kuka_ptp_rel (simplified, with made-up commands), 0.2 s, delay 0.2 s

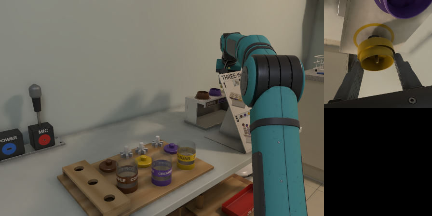R joints 61 29 60 -5 60 10, 523 -881 998, 18 -49 -85, 94 34 0, 50. Camera 114 316 1249, 52 -79 -31, -83 -56 2

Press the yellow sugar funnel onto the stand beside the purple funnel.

PTP_REL {A1 0.01, A2 -0.01, A3 1.03, A4 -0.06, A5 -1.02, A6 0.10}
GRIP(40.0)
